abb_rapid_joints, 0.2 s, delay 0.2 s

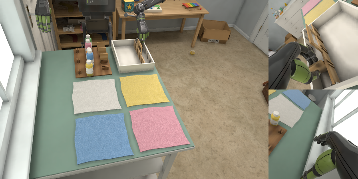R joints -16 147 9 108 119 -31 35, 500 -297 1062, 0 0 -100, 100 0 0, 96, tips 15 -12 123, 21 106 124, 4 106 125, -13 107 122, -28 104 102. L joints 100 77 -115 137 38 -67 81, 407 287 875, 8 2 -100, -99 -13 -8, 21, tips 15 -29 124, 24 -64 125, 6 -65 125, -10 -41 64, -22 -40 57. Torso joints 361. Base. Camera 1691 -54 1682, -69 18 -70, 18 98 7
T_ROB_R: MoveAbsJ [-16.4,146.6,9.5,107.8,118.8,-31.2,35.0], vmax, fine, tool0;
T_ROB_R: g_MoveTo 96.0;
T_ROB_R: Set_thumb [14.9,-12.1,123.1];
T_ROB_R: Set_index [21.1,105.6,124.2];
T_ROB_R: Set_middle [3.9,106.3,125.3];
T_ROB_R: Set_ring [-12.6,106.7,121.6];
T_ROB_R: Set_little [-28.2,104.4,102.2];
T_ROB_L: MoveAbsJ [100.5,76.8,-115.4,137.3,37.9,-67.3,81.4], vmax, fine, tool0;
T_ROB_L: g_MoveTo 21.1;
T_ROB_L: Set_thumb [15.1,-28.7,124.1];
T_ROB_L: Set_index [24.3,-64.5,125.0];
T_ROB_L: Set_middle [5.9,-65.2,125.3];
T_ROB_L: Set_ring [-9.9,-40.9,63.7];
T_ROB_L: Set_little [-21.9,-39.9,57.2];
Set_torso [360.8];
Set_base [0.0,0.0,0.0];

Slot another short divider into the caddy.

T_ROB_R: Set_thumb [14.9,-12.0,123.1];
T_ROB_L: MoveAbsJ [104.4,78.2,-111.8,138.3,45.3,-70.0,77.0], vmax, fine, tool0;
T_ROB_L: g_MoveTo 23.0;
T_ROB_L: Set_thumb [15.1,-27.7,124.1];
T_ROB_L: Set_index [23.4,-65.6,125.0];
T_ROB_L: Set_middle [5.9,-66.2,125.3];
T_ROB_L: Set_ring [-9.9,-40.7,65.9];
T_ROB_L: Set_little [-20.7,-39.6,59.2];
